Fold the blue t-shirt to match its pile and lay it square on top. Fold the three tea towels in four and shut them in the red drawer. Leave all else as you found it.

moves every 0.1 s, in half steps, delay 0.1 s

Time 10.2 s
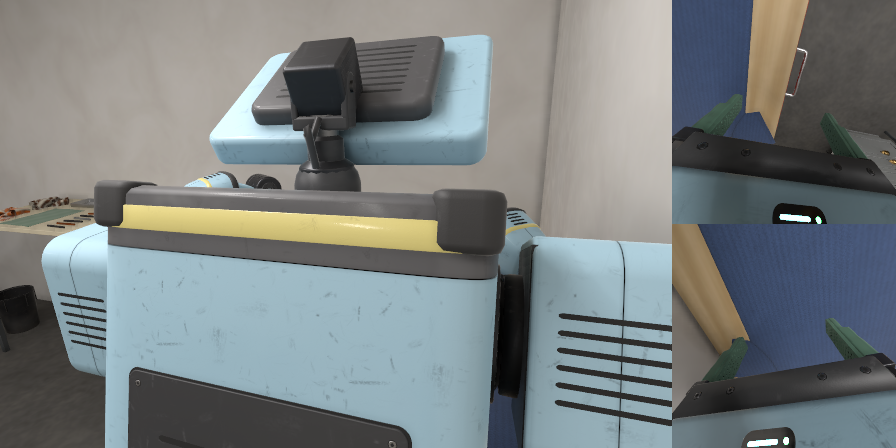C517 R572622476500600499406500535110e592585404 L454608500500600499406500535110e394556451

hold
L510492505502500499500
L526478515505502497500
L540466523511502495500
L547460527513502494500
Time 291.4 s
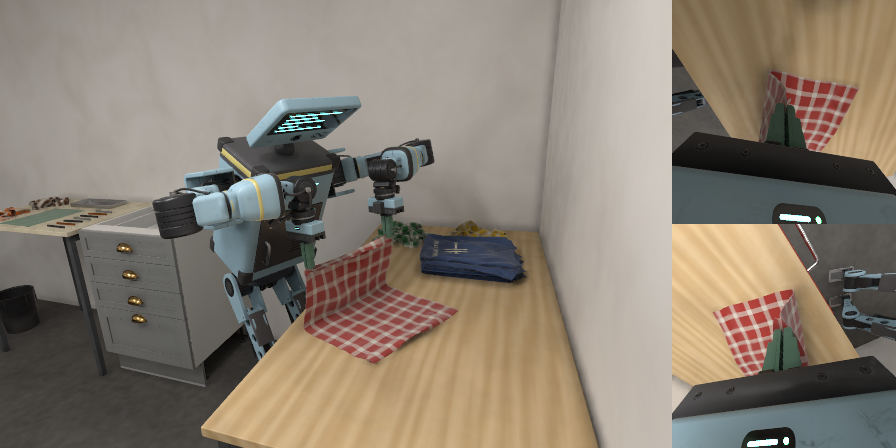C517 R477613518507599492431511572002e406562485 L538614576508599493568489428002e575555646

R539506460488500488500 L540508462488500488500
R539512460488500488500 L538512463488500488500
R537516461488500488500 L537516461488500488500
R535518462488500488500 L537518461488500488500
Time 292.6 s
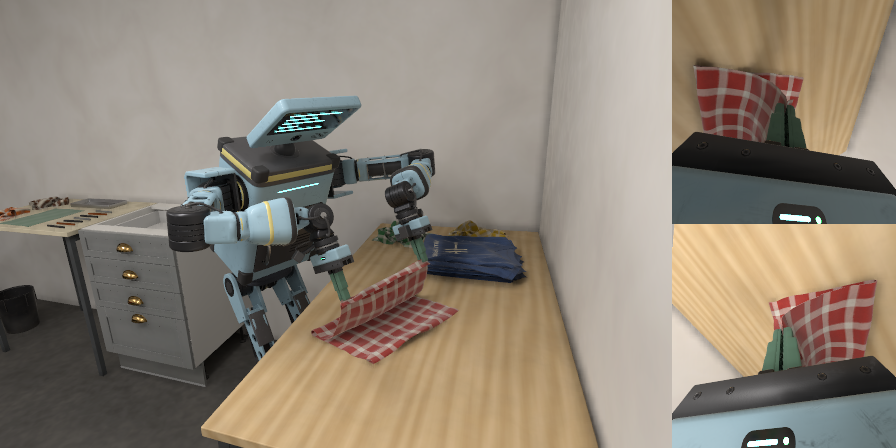C517 R501628494530590469437543565002e412571485 L561629552530590469562457434002e575565639

R528544469490500492500e513520502 L529544471489500490500
R527544472491500489500e511524503 L528544473492500491500
R526546473491500489500 L528546473492500491500
R526544473489502490500 L527544472489500490500
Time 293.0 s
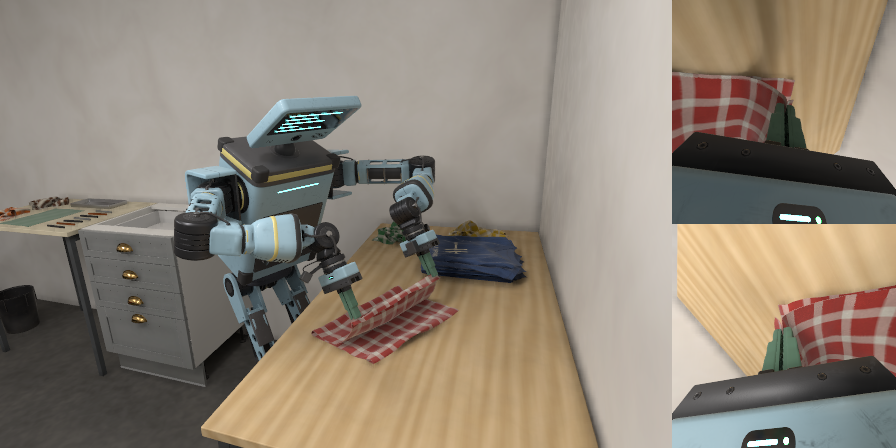C517 R507638487536585463441552562002e415576485 L567639545536586463558448437002e575571636

R524548474489502490500 L527548474489500490500
R520550476489500490500 L526550477489498490500e495528484
R516556481 L519556481493498493500
R512556485496500498500 L513554487
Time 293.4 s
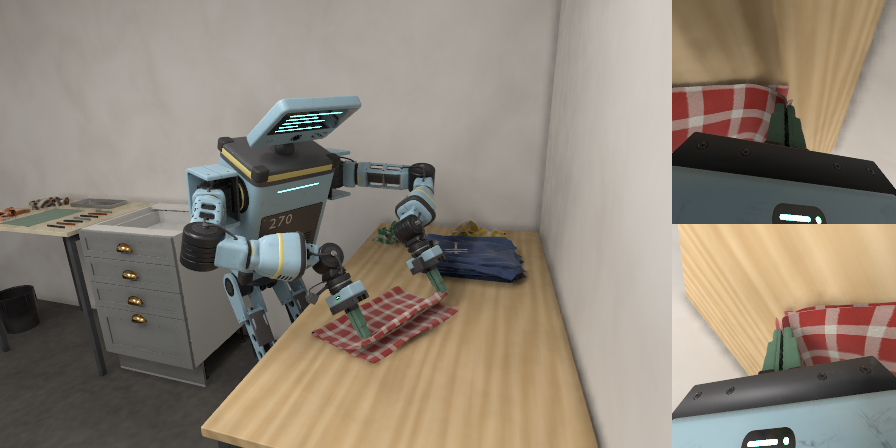C517 R511648483541581457444559558002e417582486 L572648540541581457555441441002e574577633

R505534492 L509534495499500498500
hold
hold
hold
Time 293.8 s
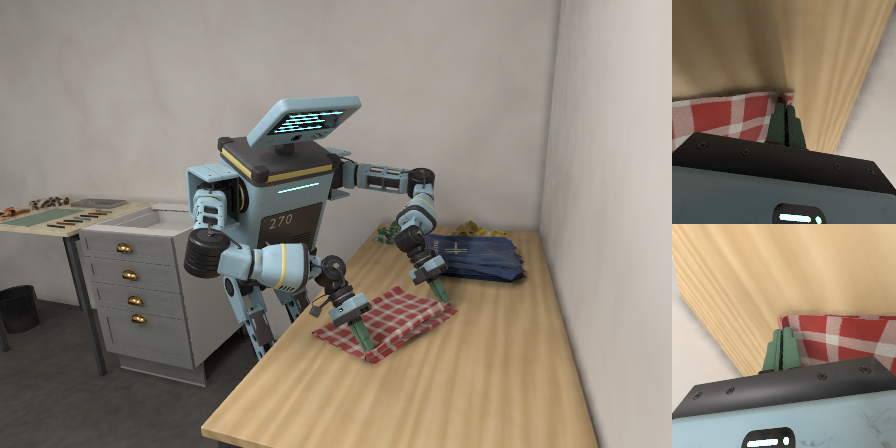C517 R512654482542580456445560557002e418586487 L573654539542580457555440442002e573581631

R501502497511502510500 L500504500511500510500
R501504497521502520500 L502506499522500521500
R502502499526500524500 L502504499526498527500
R500504500526500527500e534480505 L501506502526498527500
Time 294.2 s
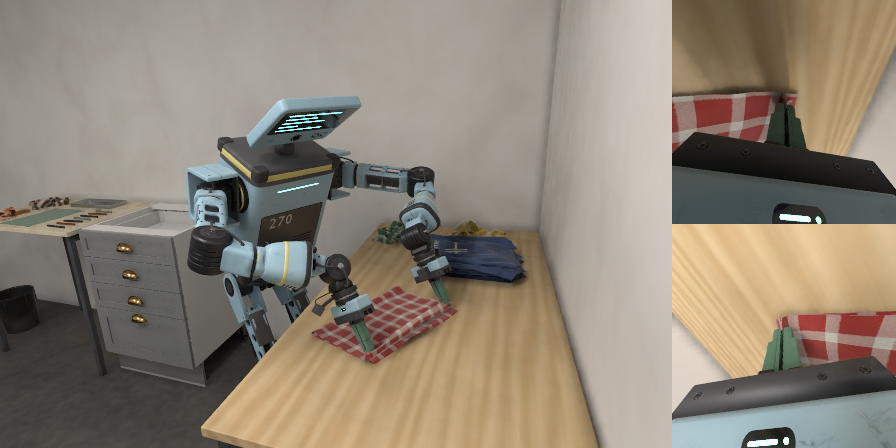C517 R512655481531589467439545565002e422584487 L573655539531590468562456435002e572579628

R498504501526500527500 L501504502526500524500
R498502501525500525500 L502504499526500524500
R499502498526502524500 L502504499525500525500
R500504500525502522500 L500506500524500523500e482502462
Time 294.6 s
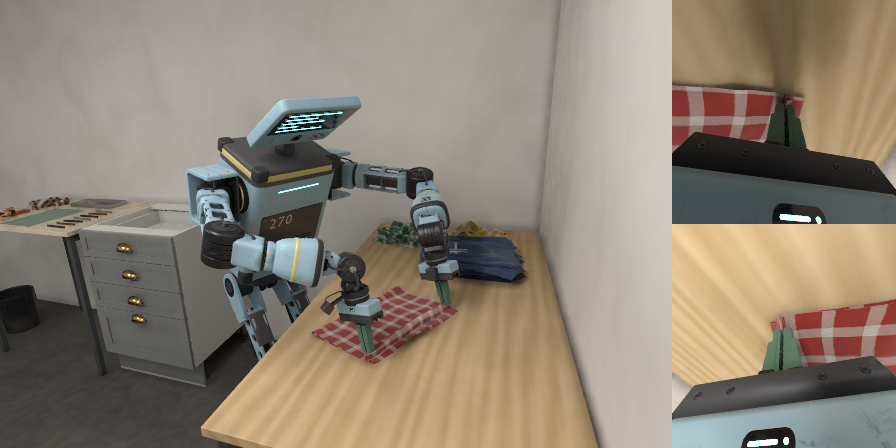C517 R512655481513598486433519571002e430582489 L574656539513598486568481429002e569579621

R500502500516500514500 L501504502516500514500
R500500500 L501500502
hold
hold
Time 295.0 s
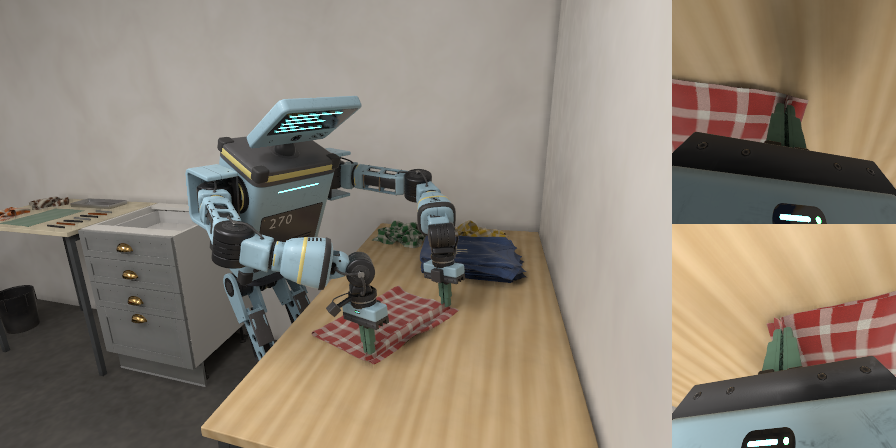C517 R512656482507600493432510572002e433583491 L574657539507600493568490428002e568579617

R505500492498500501528 L506500494500500500528
R509500485 L512500488
R512498485 L515502486
R513498487498498501500 L512500485
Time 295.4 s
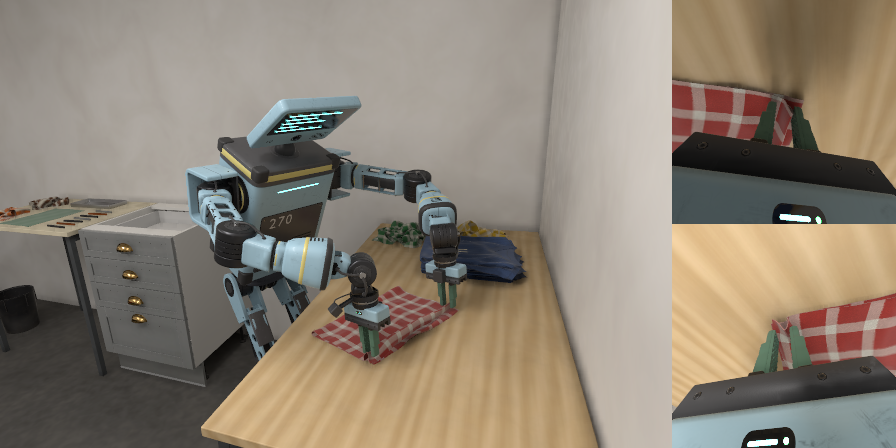C517 R514656479507599493432510572030e435583492 L576657537507600493568490428030e566580615

R513494487 L511494487
R512492488500500500500 L512490488
R509494495 L506494491
R503498498
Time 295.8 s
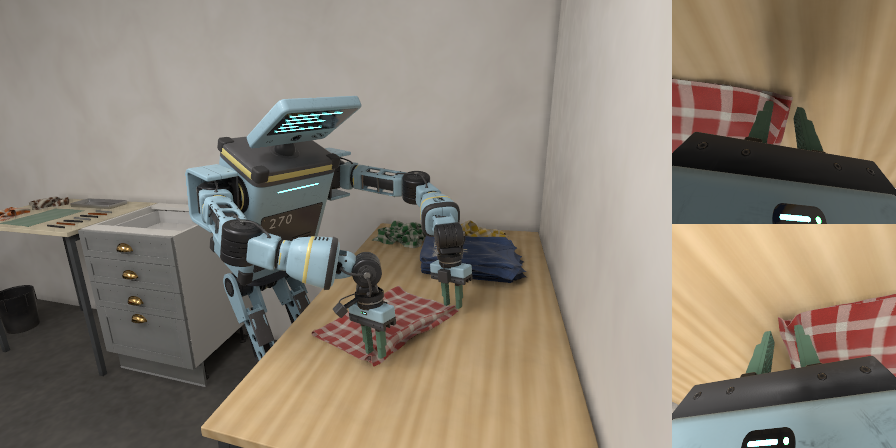C517 R516654477506600492431510572030e438583493 L578655534507600493568490428030e565580613

L500500500
hold
R500494500500500500510 L501496502499498498510
R497472502 L499480503
R491452505e484468489 L499464505
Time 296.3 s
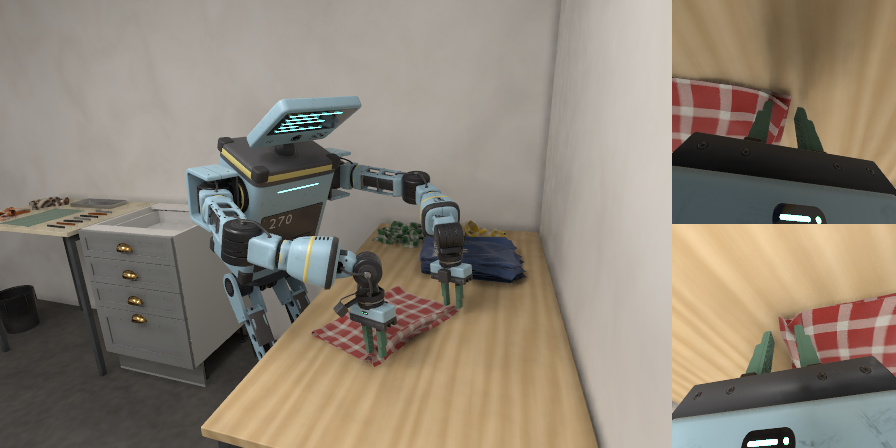C517 R516654477506599492431510572034e438583493 L578655534507599493569490428038e565580613

R488456507 L497460507
R486474508 L496466509
R488486507499500498500 L498472508
R486492508499498498500 L499476505
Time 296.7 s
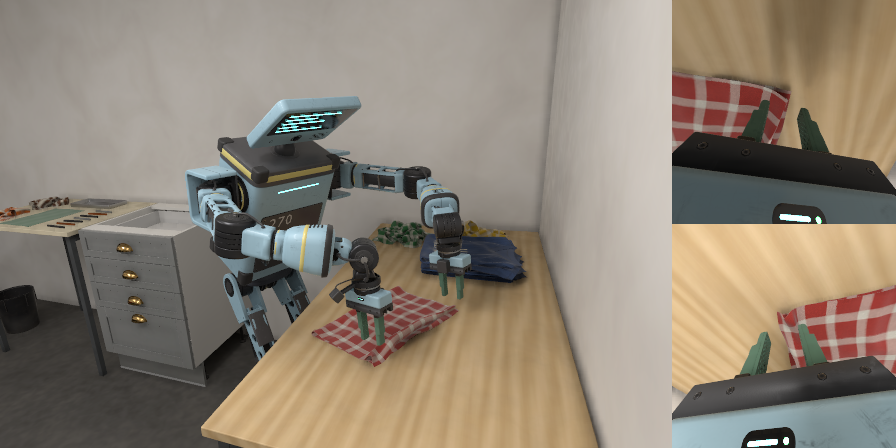C517 R514645478507599492431510572040e435577491 L577647536508599492569489428040e567576616

R484494508499498498500 L498480508501502502500
R484492508499496498500 L498480508501504502500e504482507
R482492509498494497500 L500480507500506500500
R482494509497494495500 L498482508500508500500
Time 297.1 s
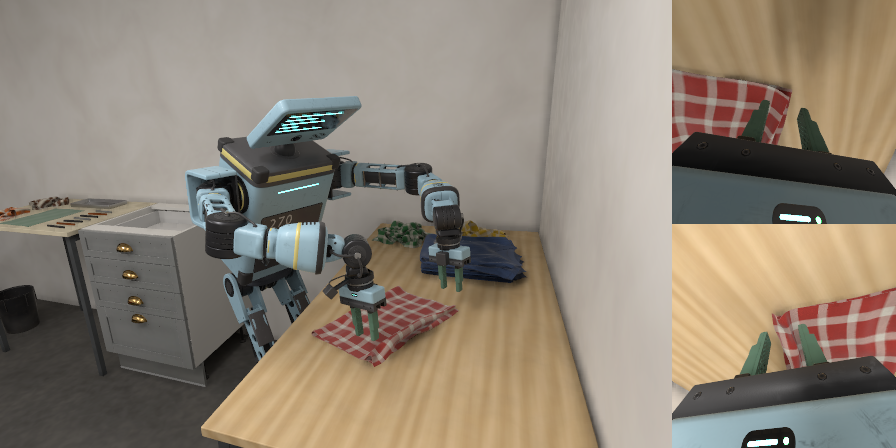C517 R510643480509599491430513570040e428576488 L577642538507599493567490427040e569572618

R482496509495494496500 L498482508502510499500
R480494510495492496500 L500482507502510499500
R479494508494492494500 L500484507501510502500
R477496509494492494500 L498484508501512502500
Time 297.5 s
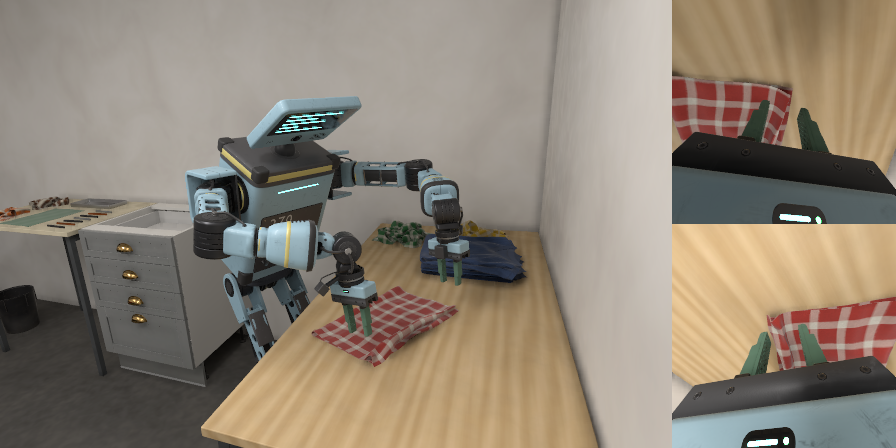C517 R506642482513598488427518565040e421575486 L577638540507600493562490422040e570570620

R477498512496490493500 L498484508501514502500
R477496512495488491500 L499484510501516502500
R474496511493486493500 L501486509500516500500
R474496511492486491500 L500486507502518499500
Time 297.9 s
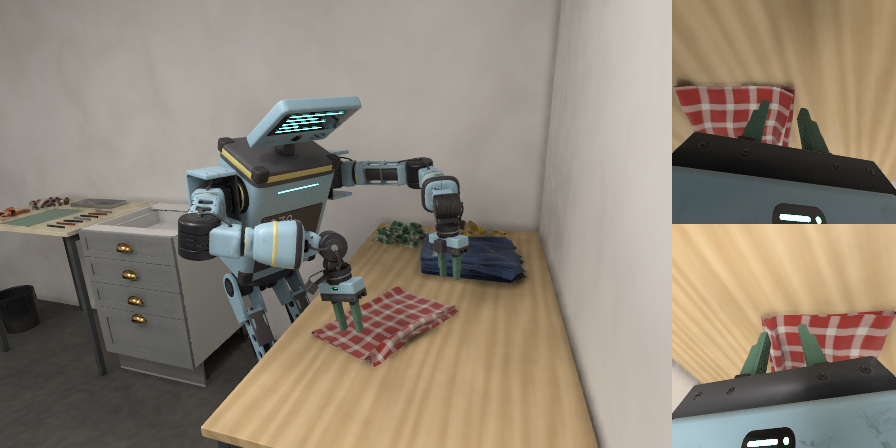C517 R502641485519597485423524559040e415575485 L577635541505600493554491416040e570569622

R474498511493486488500e453494496 L498486508503520501500
R472500512493486488500 L499488510503520501500
R470498512493484488500 L501490509503522501500
R468500513493484488500 L501490509501522502500
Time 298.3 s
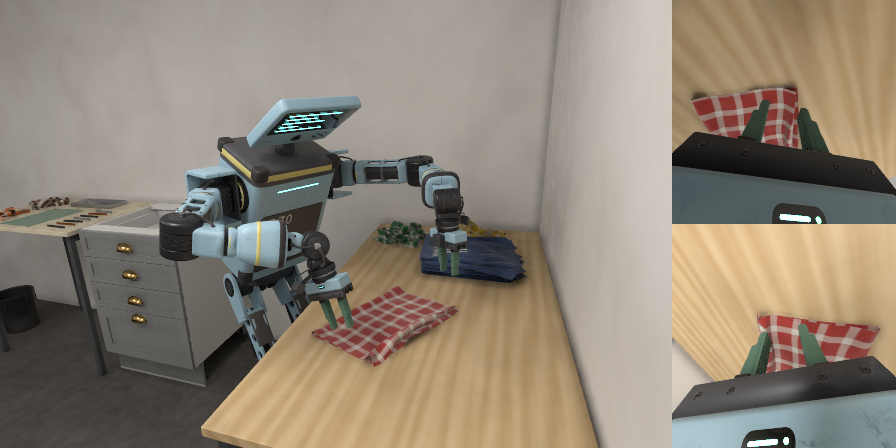C517 R495640487531593482420536547040e402575484 L577632543504600494539493408040e571567624

R470498512493482485500 L501488509501524502500
R469498514493480485500 L499490510503526501500
R466498514493480485500 L499492510503526501500
R464500515494480483500 L501492509503528501500
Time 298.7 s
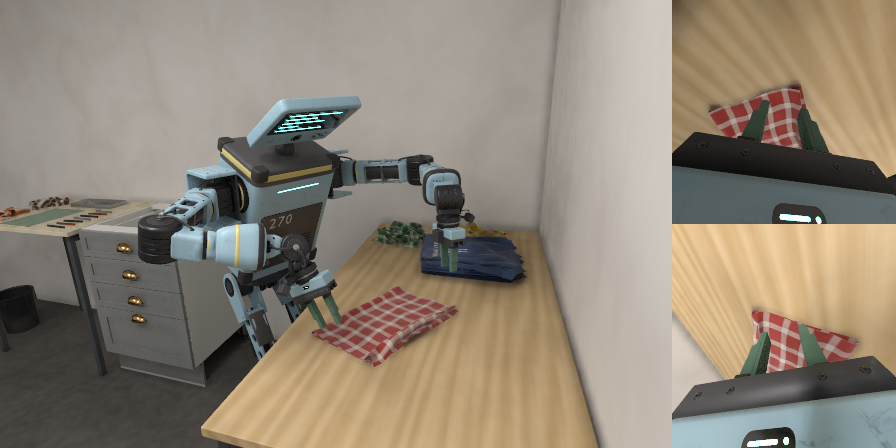C517 R489640490542589482418545535040e392576485 L577629545502600494523494403040e571567626

R464500515493480481500 L501494509503528501500e500490504
R463500513495478480500 L499494510502530499500
R462500514496476482500 L502494511503532498500
R461500517496476479500 L502496511504532500500
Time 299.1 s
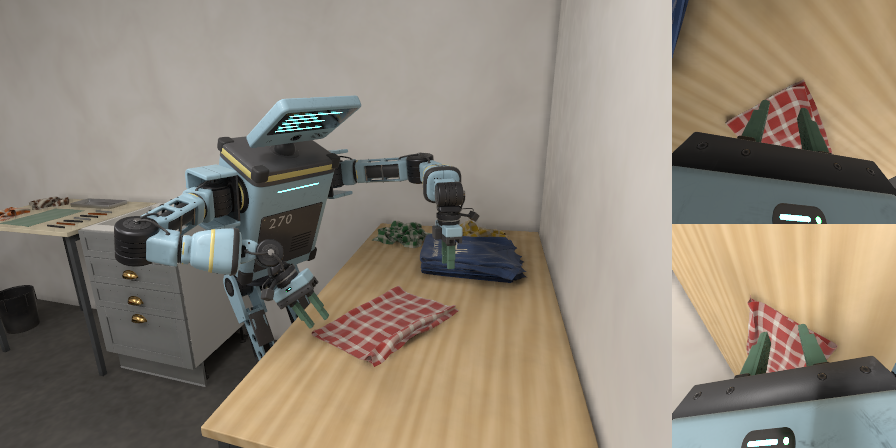C517 R479640494558580486422560518040e371577490 L577628548500600496498496400040e572565627

R459500518498476478500 L501496509504534500500
R458500516498474478500 L501498509504534500500
R461500517499476479500 L501498509502532499500
R464500515499478479500 L502498511502530499500
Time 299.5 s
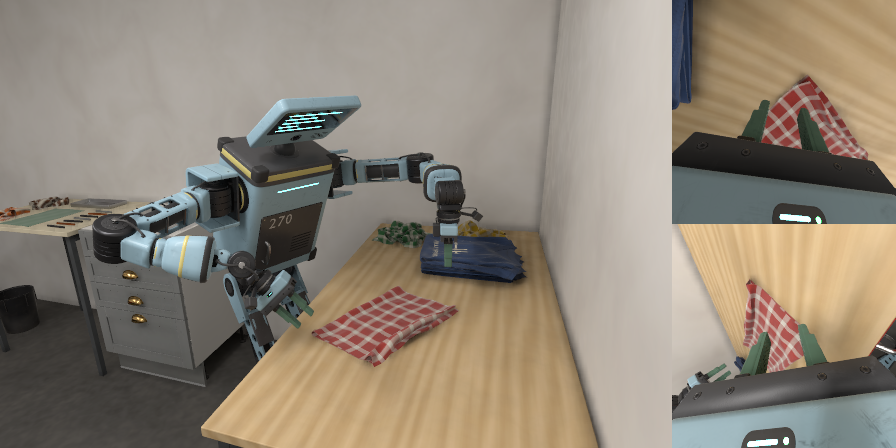C517 R470640498572569497431572502040e356577498 L577627550500600499473499404040e572566628

R473500509500484484500 L502498508502522499500
R487500501500492493500 L501500502502510499500
hold
hold
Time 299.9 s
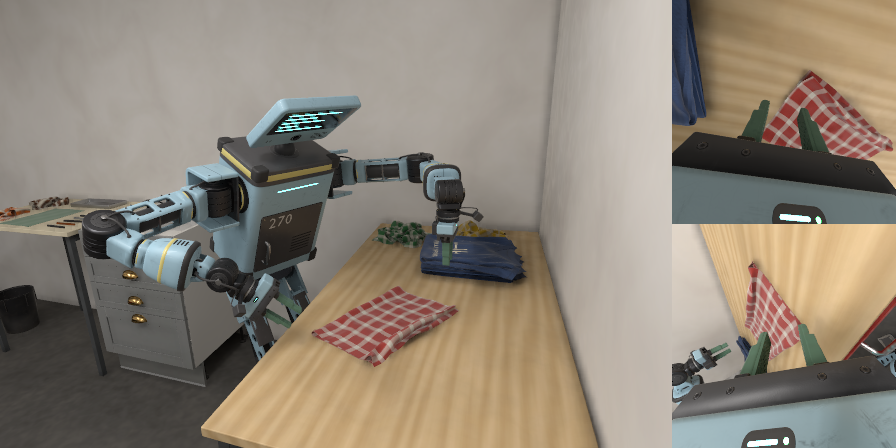C517 R466639499578562505438578496040e351576501 L577627551501600500460500408040e572566628

hold
R501500502
B500500499
B498501491
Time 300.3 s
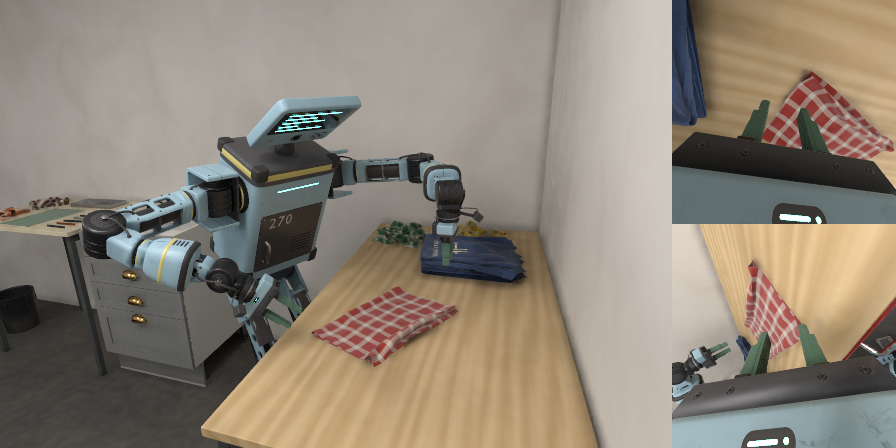C517 R466639499578562505438578496040e352576501 L577627551501600500460500408040e572566628

B495502476
B492503460
B489504447
B487505438
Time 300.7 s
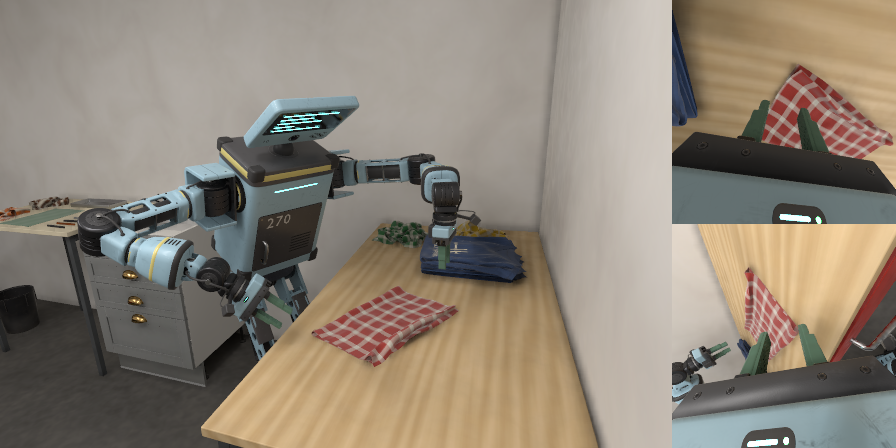C517 R457640499578562499438578500040e343576509 L572627543501600500454500411040e572566621

R500500500 B486506434
L501500502 B486506435
B487505440
B490504449
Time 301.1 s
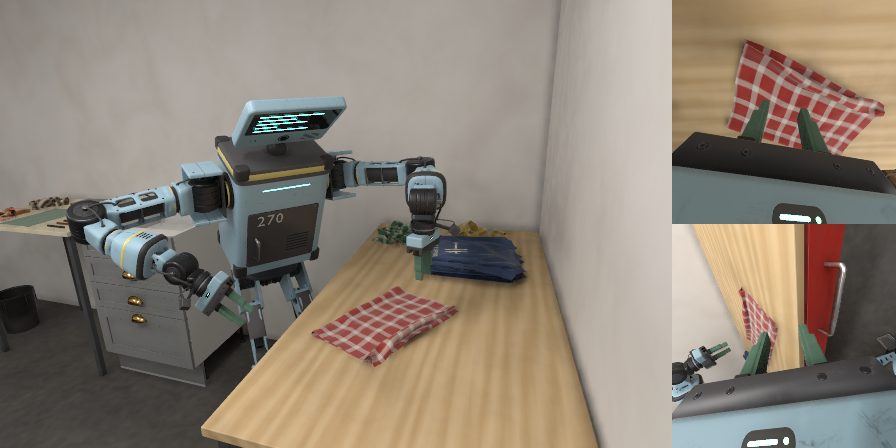C517 R427639505576562482439578514040e316576543 L549627523501600500435500424040e565566596

B493503463
B496502480
hold
hold
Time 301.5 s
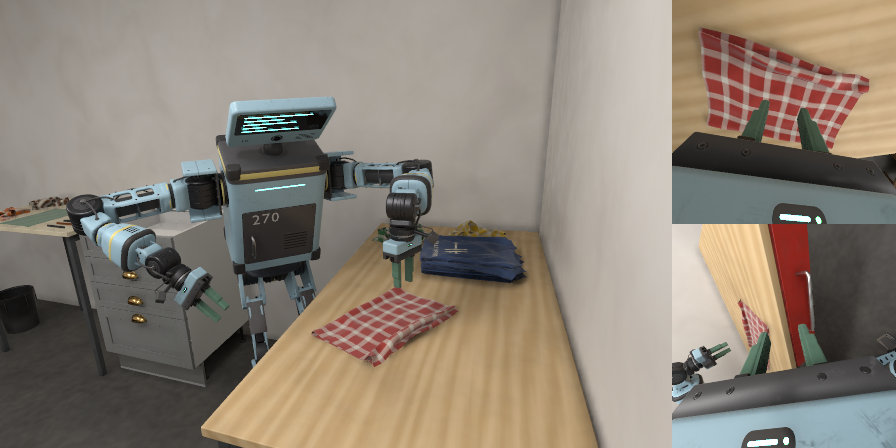C517 R415639510574562475441578520040e310576554 L538627516501600500428500430040e562566589

hold
hold
hold
hold
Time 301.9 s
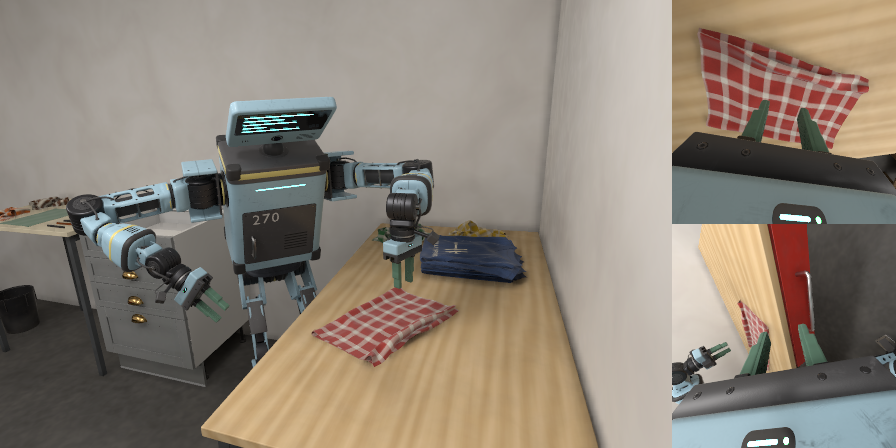C517 R416640510574562475441578520040e310576554 L538627516501600500429500430040e563566589

hold
R504524507499500494500
R508544514495500489500
R508544514495500489500
R509534511496500490500
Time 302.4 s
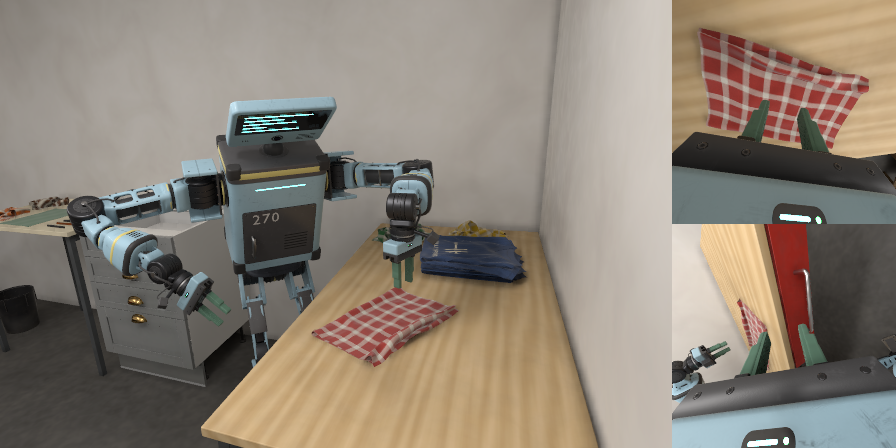C517 R417644511577559474444581518040e311578553 L538627516501600500429500430040e563566589

R508530509496500490500
R507530507498500492500
R508530505498500492500
R508530502498500492500
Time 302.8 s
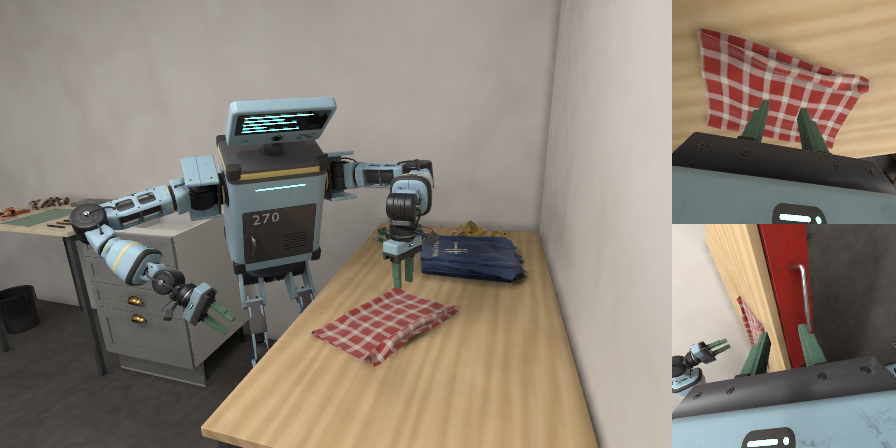C517 R419652513581552473451586516040e312586553 L538627516501600500429500430040e563566589

R509532504499500494500
R512536500498500492500
R513544499496500490500
R517552494495502489500
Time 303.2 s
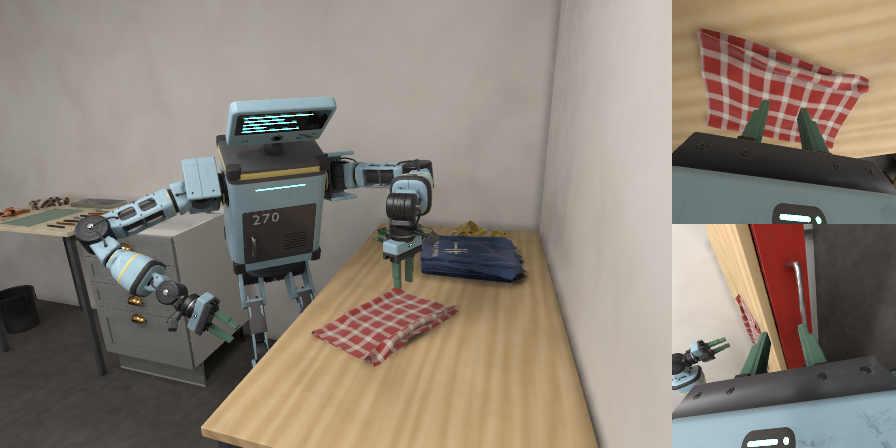C517 R421660514584546472456589515040e314597556 L538627516501600500429500430040e563566589

R523552491495502489500
R529552489496500490500e531570512
R533550489496500490500
R525534494499500494500
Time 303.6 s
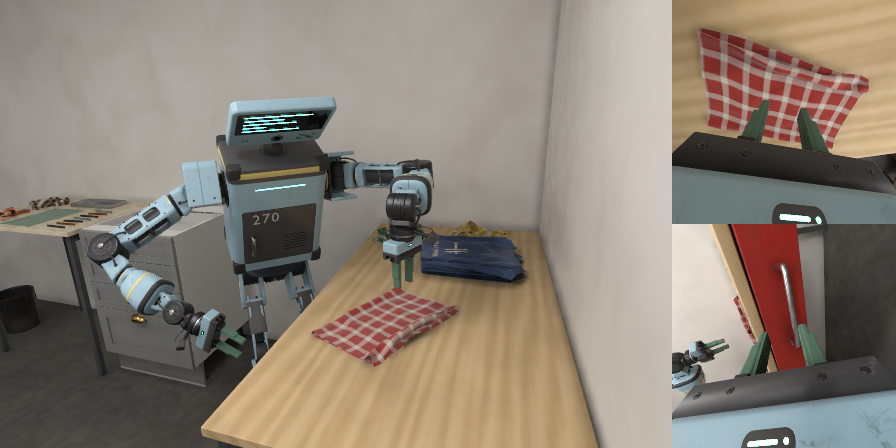C517 R427672511588538470464593512040e321613559 L538627516501600500429500430040e563566589

hold
hold
hold
R517510494
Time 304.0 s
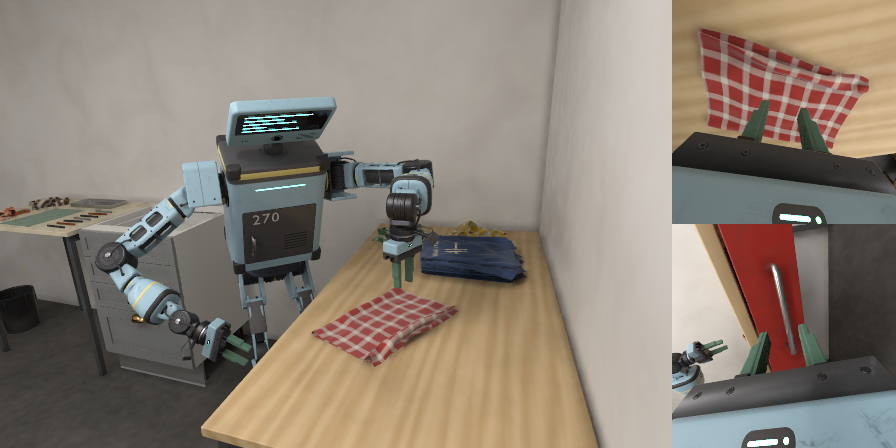C517 R429674511588536470466593512040e322615559 L538627516501600500429500430040e563566589

R538518489500502500500
R546520486
R542520488
R542518488500502500500
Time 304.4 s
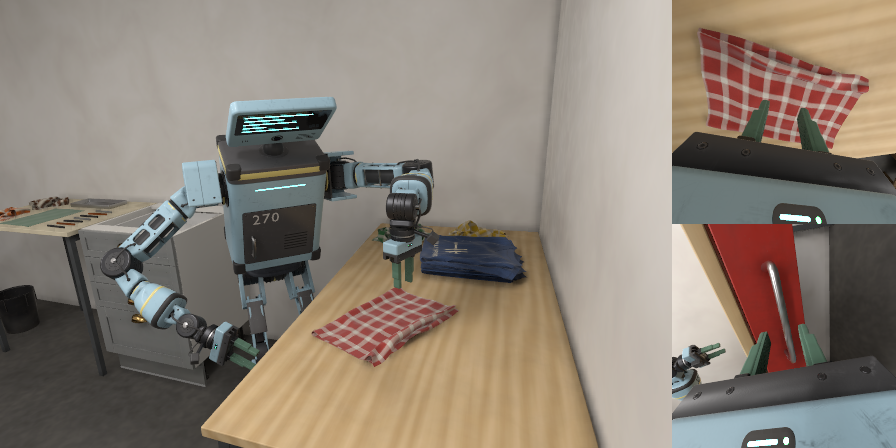C517 R437678509588536469466593512040e329621556 L538627516501600500429500430040e563566589

R540518489
R524510493
R506504499
hold
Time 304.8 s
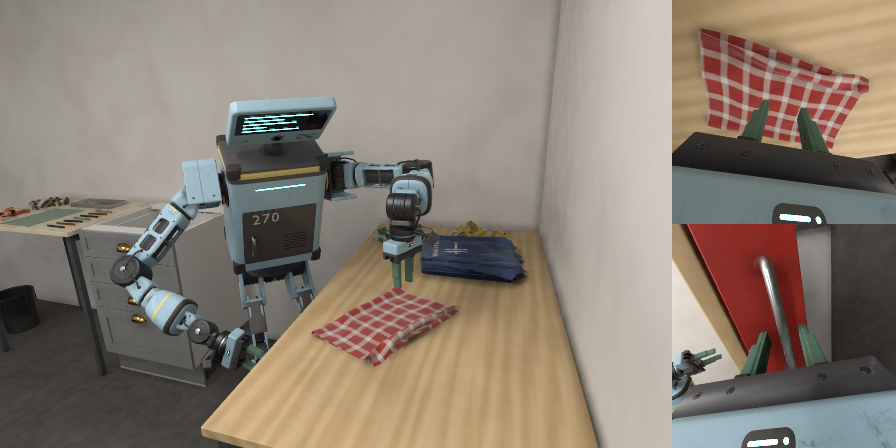C517 R443681507588536469466593512040e334625554 L538627516501600500429500430040e563566589

hold
R500500500500502500460
hold
hold
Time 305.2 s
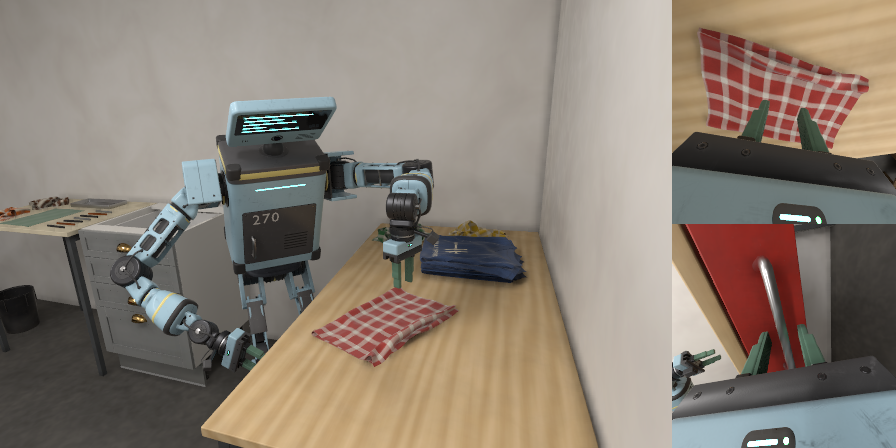C517 R443681507588536468466593513023e334625555 L538627516501600500429500430040e563566589

hold
hold
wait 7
R495498503
R484498505
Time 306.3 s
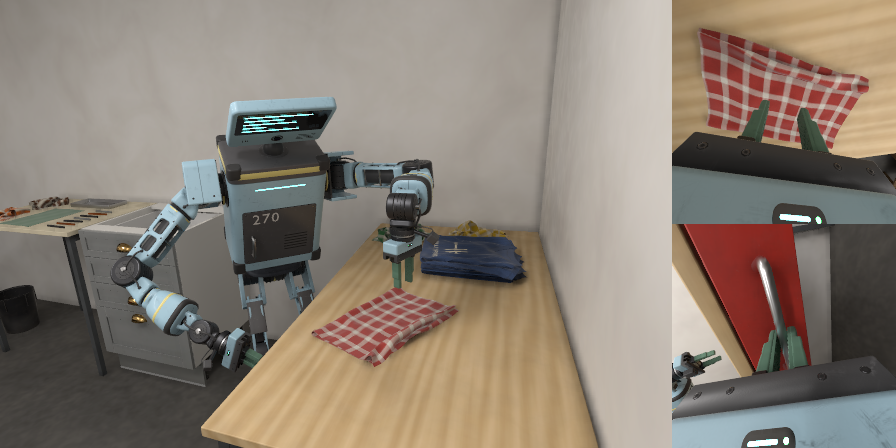C517 R443681507587536468466593513012e334625555 L538627516501600500429500430040e563566589

R471498511
R463498513
R457498514
R456498515
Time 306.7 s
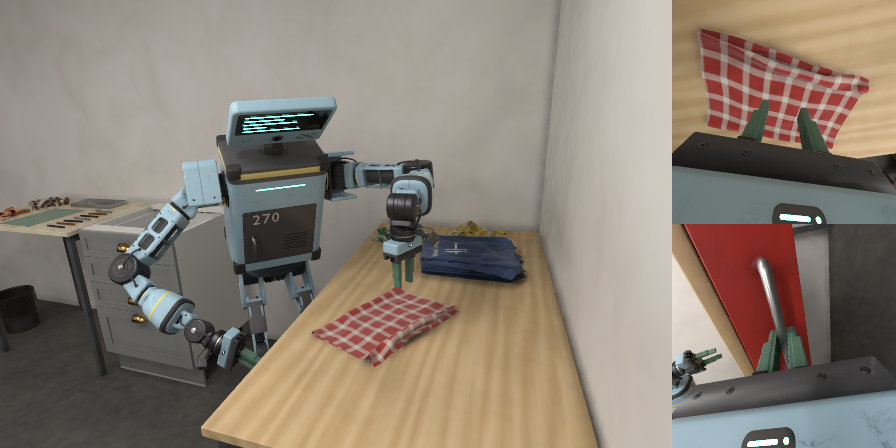C517 R437681509587536468466593513012e329623559 L538627516501600500429500430040e563566589

R454498517
R449498517
R448498518
R445498517
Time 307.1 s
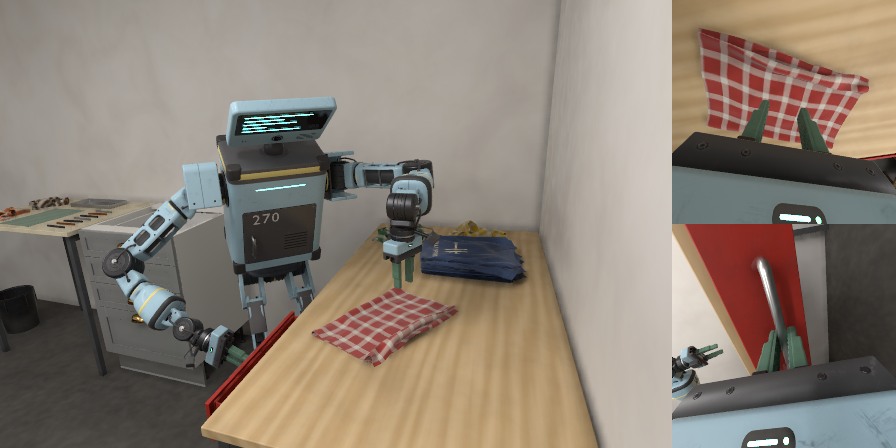C517 R427681513587536468466593513012e322619565 L538627516501600500429500430040e563566589

R445498517
R445498517
R445498517
R447498516
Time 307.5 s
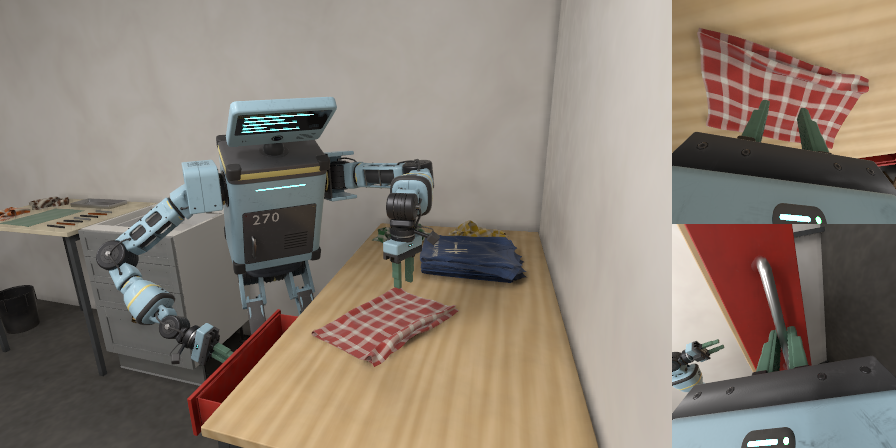C517 R416681517587536468466593513012e317616569 L538627516501600500429500430040e563566589

R448498515
R452498513
R456498513
R460498511
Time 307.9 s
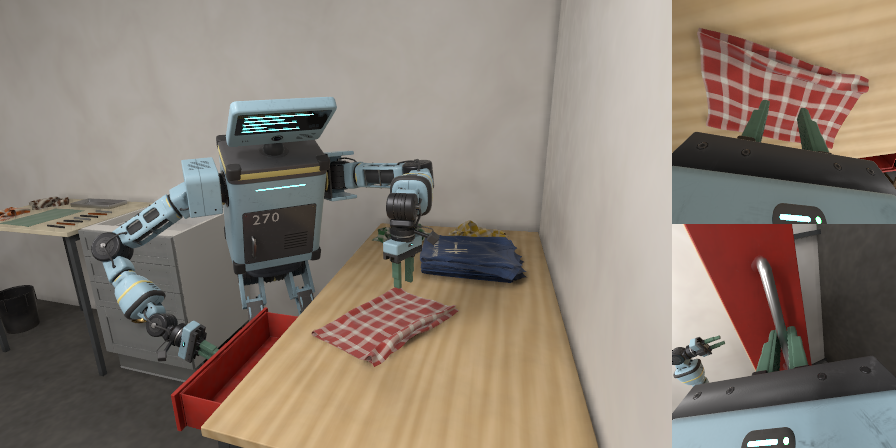C517 R405681521587536468466593513012e312610574 L538627516501600500429500430040e563566589

R463498509
R467498508
R476498503
hold
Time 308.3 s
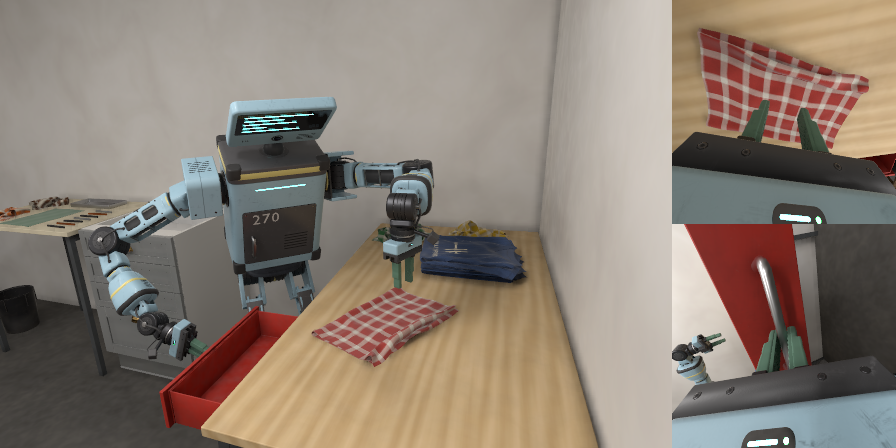C517 R397681524587536468466593513012e308605576 L538627516501600500429500430040e563566589

hold
hold
R495498496
R492498498
R488498500
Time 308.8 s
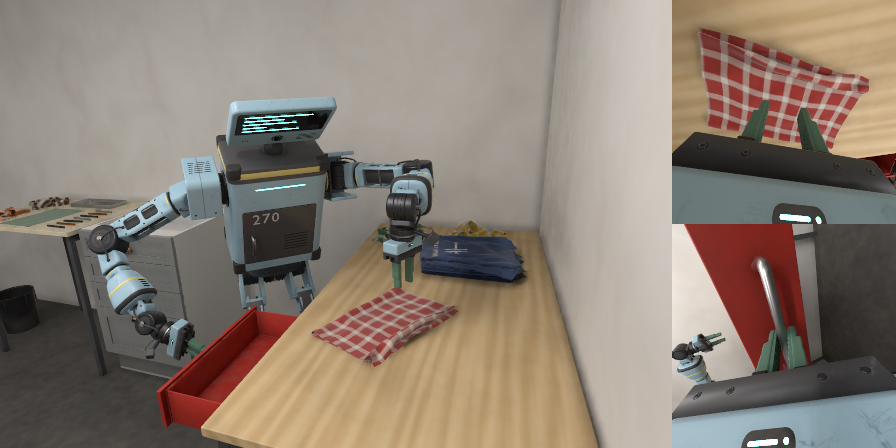C517 R396681524587536468466593513012e308605576 L538627516501600500429500430040e563566589

R486498499
R486498499
R486498499
R486498499
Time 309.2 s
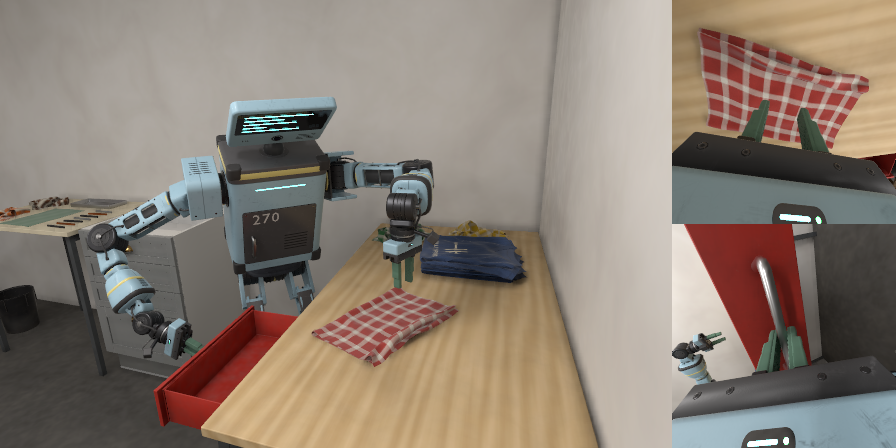C517 R393681525587536468466593513012e307604577 L538627516501600500429500430040e563566589

R486498499
R486498499
R487498501
R487498501
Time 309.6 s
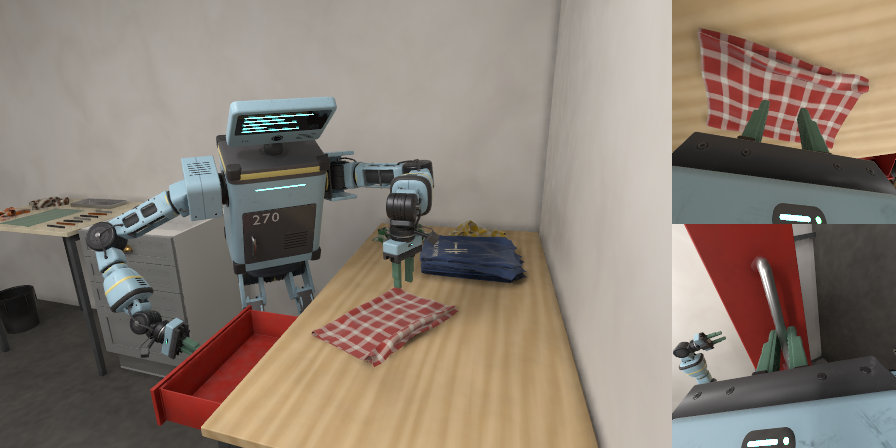C517 R391681526587536468466593513012e307602577 L538627516501600500429500430040e563566589

R487498501
R487498501
R487498501
R487498501
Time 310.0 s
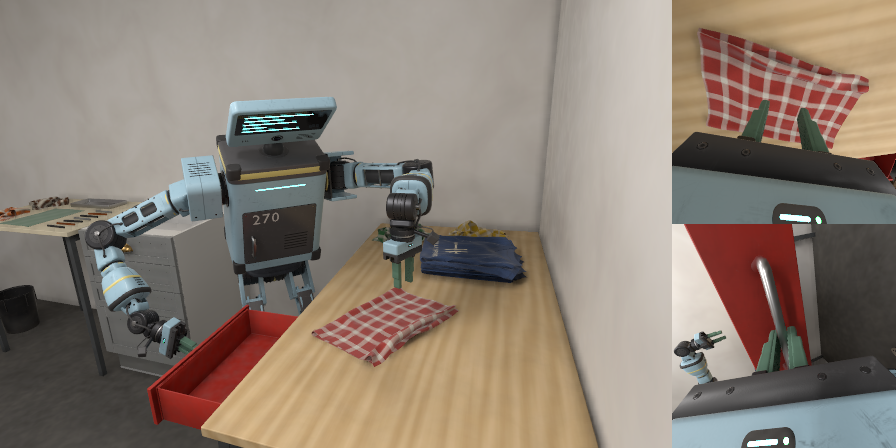C517 R389681527588536468466593513012e306601578 L538627516501600500429500430040e563566589

R487498501
R487498501
R487498501
R487498501
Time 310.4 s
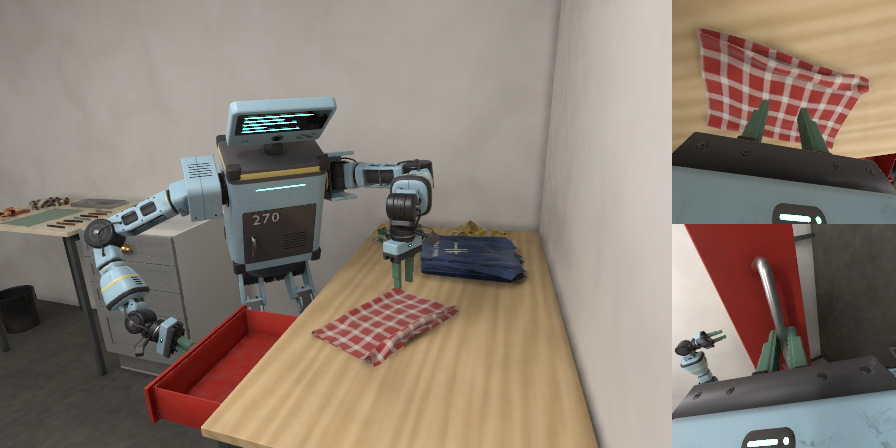C517 R387681528588536468466593513012e306600578 L538627516501600500429500430040e563566589

R487498501
R487498501
R487498501
R487498501
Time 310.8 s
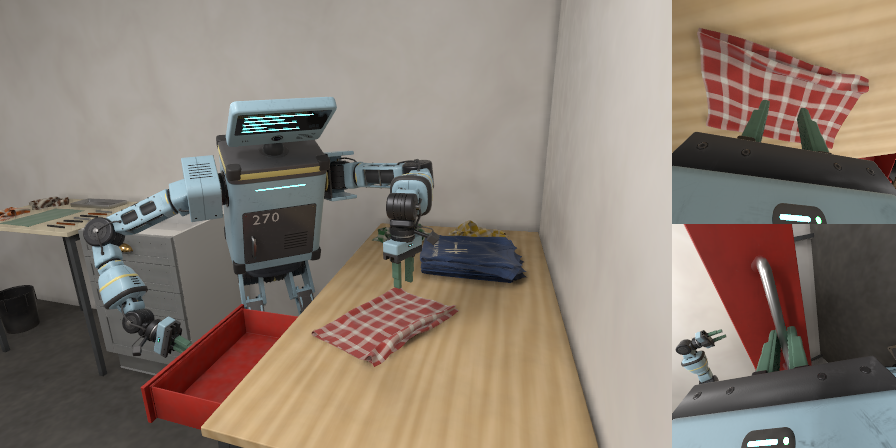C517 R384681529588536468466593513012e305598578 L538627516501600500429500430040e563566589

R487498501
R487498501
R487498501
R487498501
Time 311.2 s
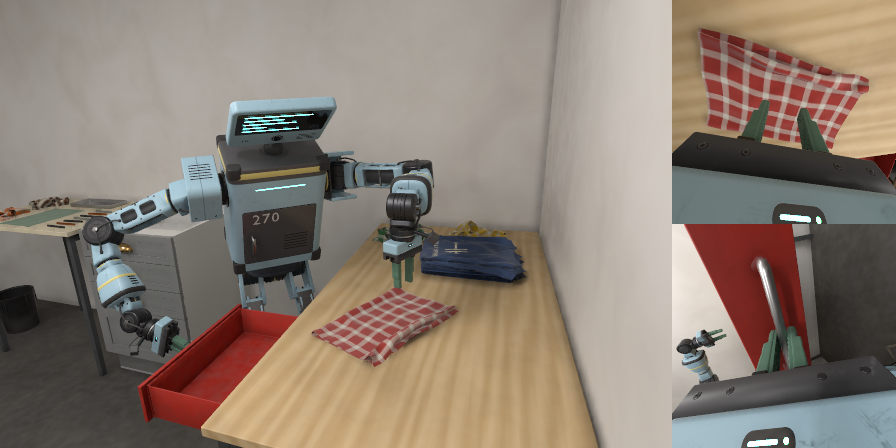C517 R382681529588536468466593513012e305597578 L538627516501600500429500430040e563566589

R487498501
R487498501
R487498501
R487498501
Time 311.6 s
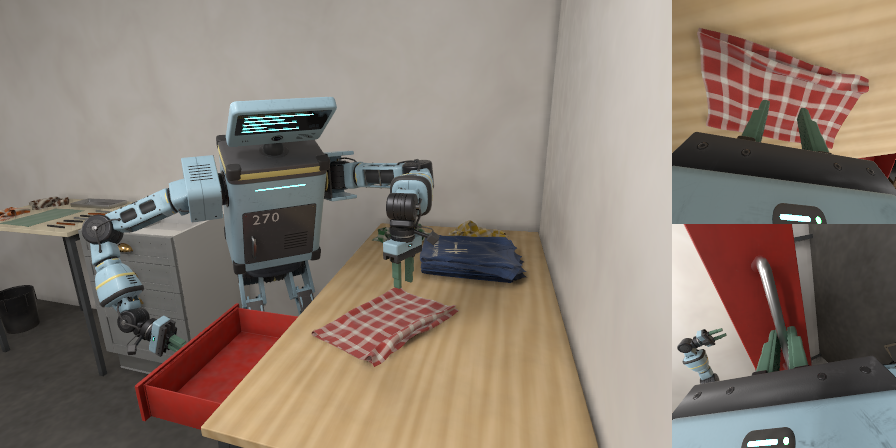C517 R379681530588536468466593513012e304596579 L538627516501600500429500430040e563566589

R487498501
R487498501
R487498501
R487498501
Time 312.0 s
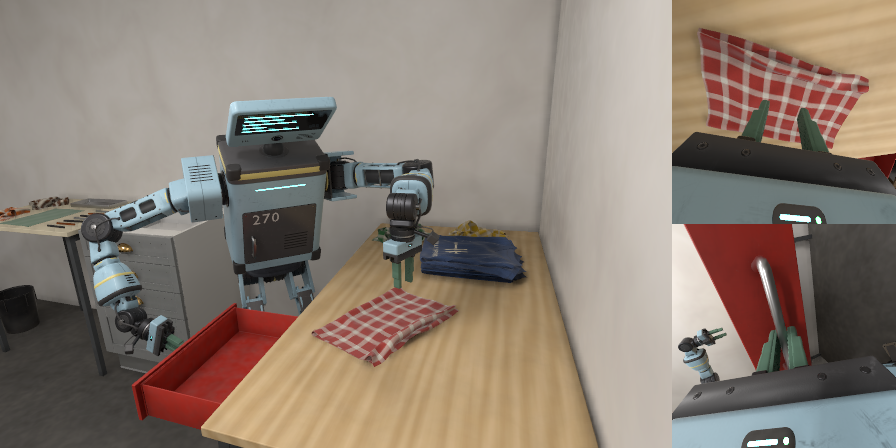C517 R377681531588536468466593513012e304595579 L538627516501600500429500430040e563566589

R487498501
R485498502
R485498502
R487498501
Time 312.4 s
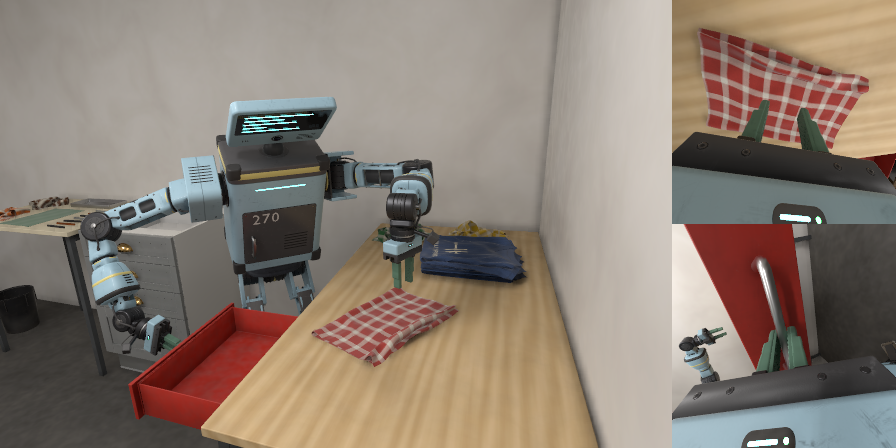C517 R375681532588536468466593513012e303594579 L538627516501600500429500430040e563566589

R487498501
R487498501
R487498501
R487498501
